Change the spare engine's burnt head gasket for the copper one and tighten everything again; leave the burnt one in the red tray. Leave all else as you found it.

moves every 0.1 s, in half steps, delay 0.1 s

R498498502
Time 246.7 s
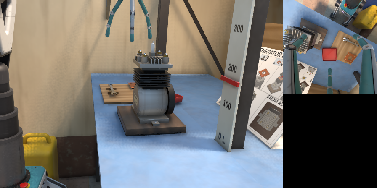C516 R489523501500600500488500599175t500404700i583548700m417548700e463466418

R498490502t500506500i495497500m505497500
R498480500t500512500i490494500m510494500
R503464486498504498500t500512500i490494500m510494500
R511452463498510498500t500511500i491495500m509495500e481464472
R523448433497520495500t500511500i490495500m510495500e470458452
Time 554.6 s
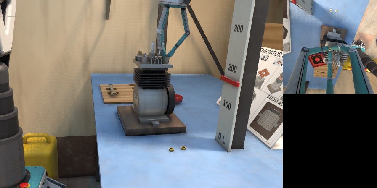C516 R520532461494600504403493523008t500490699i509505698m491505699e456474402

R498498502491656506500
R498498502491654506500
R497498504491654506500i487491495m514491494
R497498504491648504500t500508497i490493496m511493495
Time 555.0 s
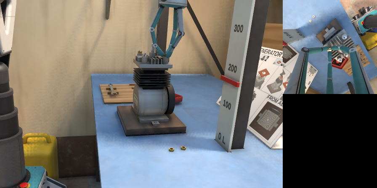C516 R520532461494600504456494589008t500490699i509505698m491505699e456472402

R495498503493608503500t500503499i497498499m504498499
Rt500499500i500501500m499501500
Rt500499500i500502500
R497498504t500498500i501503500m498500500
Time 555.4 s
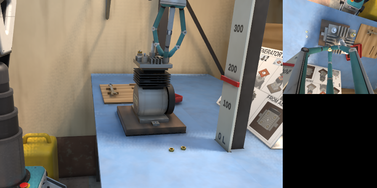C516 R520532461494600504511497599011t500488699i510505699m490506699e456472402

Rm498500500
Rt500499500i502502500
Ri502503500
R495496503500492498500
R495492503503452496500i502503500
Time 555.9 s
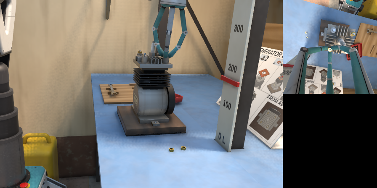C516 R520532461494600504512497599014t500486699i511505699m488507699e456472402

R495488503505406495500i503503500
R496488501507368495500
R496492501507352493500i505501500
R498496500509346494500i501500500
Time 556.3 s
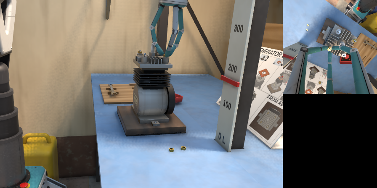C516 R520531461494600504472494596016t500486699i512508699m487507699e456472402

R500498502509346494500i499499500
R498498502509344494500t500499500m499501500
R498496502509344494500i500500501
R498496502509344494500t500498500e500498500
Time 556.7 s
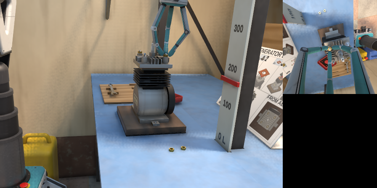C516 R520531461494600504409493541016t500486699i513508699m487507699e456473402

R498496502509346494500
R498498502509346494500t500499501
R498498502509346494500
R496498501509344494500
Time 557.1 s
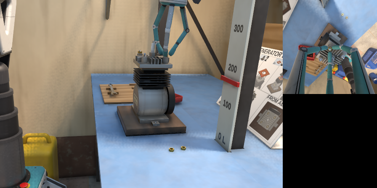C516 R520530461494600504410496457018t500484699i513508700m487506699e456473402

R496498501509344494500m499502501
R498496502509344494500
R498498502509344494500
R497498504509344494500
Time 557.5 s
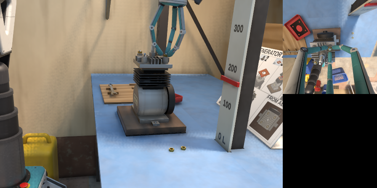C516 R520530461494600503475502403019t500484700i513508700m486508700e457474402

R497498504509344494500
R498498502509346496500
R498498502509346496500e498498500
R498496502509346496500
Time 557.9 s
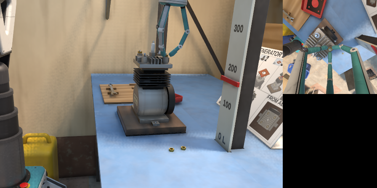C516 R520531461494600504567507426019t500484700i513508700m486508700e457475402

R498496502509344494500t500504500i498498500m503498500
R496502501509344494500t500506500i496497500m505497500
R496506501509352494500t500506500i496497500m505497500
R498506502507392495500t500503499i497498499m504497499
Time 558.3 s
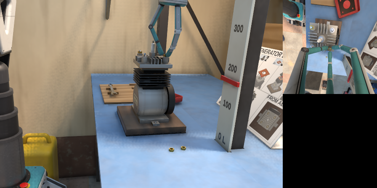C516 R520531461494600504600506492013t500488700i512507700m489507700e457475402

Rt500507497i491495497m510494496
R497500504500476500500t500511495i486492494m515492493
Rt500510496i488493495m513493494
R497498504
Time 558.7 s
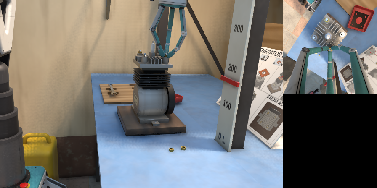C516 R520532461494600504592504539009t500490699i510505699m490506699e457476402

Rm513493495
hold
R498498502500526500500
R498498502496572501500
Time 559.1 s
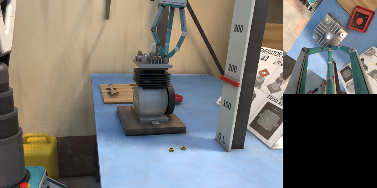C516 R520532461494600503592504539009t500490699i510505699m490506699e457476402

R498498502493616503500
R497498504491642504500i487494495
R497498504491652506500t500510496i486493494m513492494
R497498504491654506500t500511496i485493494m515491494
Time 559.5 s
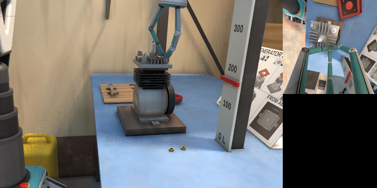C516 R520532461494600503597506478009t500489699i510505699m491506699e457476402

R498498502491656506500i486493494e500496500
R498498502491656504500
R498498502491656504500
R498498502491656504500
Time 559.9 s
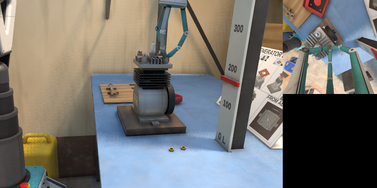C516 R520532461494600504536506407008t500490699i509505699m491506699e457475402

R498498502491656506500
R498498502491656506500
R496498501491656506500i483495494m514490493
R496498501491656506500i482499494m514489493e498496498
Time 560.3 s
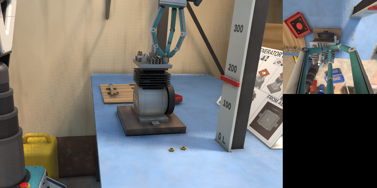C516 R520532461494600504462501408009t500490698i512501699m491507699e457475402

R496498501489656506500i480502494m514488493
R494498501489656506500t500509497i480505495
R492496501491656506500t500508498i481508495
R492496501491656506500
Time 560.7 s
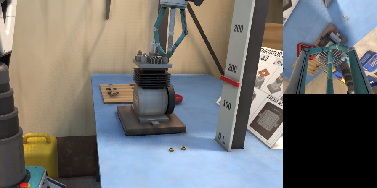C516 R521532461494600504405495470007t500492698i509495697m490506699e457474402

R492496501491656506500t500507498i486511497m515487493
R491496502491656506500e500496500
R493496505491656506500m514486493e498490500
R493496507491656506500
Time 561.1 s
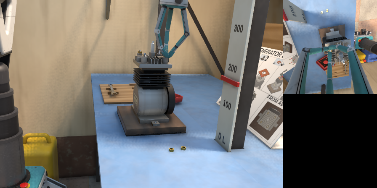C516 R520532460494600504416493555006t500492698i507495696m489505700e456474401

R493496507493630505500t500503499i495503499m508493497
R495498507495584503500t500499500i501500500m500499500
Ri501501500m500501500
Rt500499500i502502501m499501500
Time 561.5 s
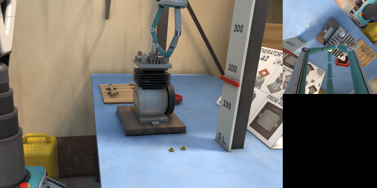C516 R520532460494600504468494595009t500490699i508494696m489506700e456472401

Ri502504501m498501500
Rt500499500i502504501m497501500
Rt500498499i502505500
Ri502504500
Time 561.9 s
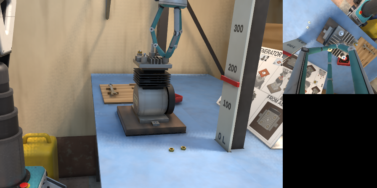C516 R520532461494600504471495596013t500488699i511495697m486507700e456472402

Ri501504500
hold
Rt500501500
Ri499500500
Ri498500500
hold
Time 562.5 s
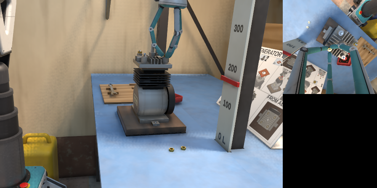C516 R520532461494600504471495596015t500487698i512500697m485507700e456472402

Ri498499500
hold
Ri498498499
hold
R498496502500494500500i497498499
R498492502502456498500
R498488502505412497500i497498499
R500488502507380495500
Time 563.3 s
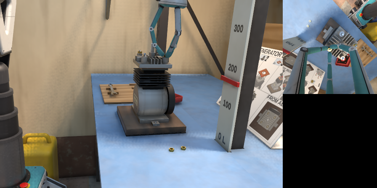C516 R520531461494600504460494591014t500487698i511498697m485507700e456472402

R500490502507364495500
R498494502507360495500t500499501i502503501
R495496503509358496500t500498501i503507502m501500499
R495498503509358496500t500498501i504508503
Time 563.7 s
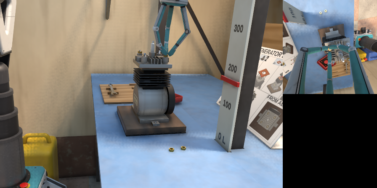C516 R520530461494600503409493540014t500487699i510499697m485507700e456473402

R498496502509358494500i502506502m501501500
R498496502509358494500t500499500i501504501
R498496502509356494500t500499500
R498498502509356494500e498500498
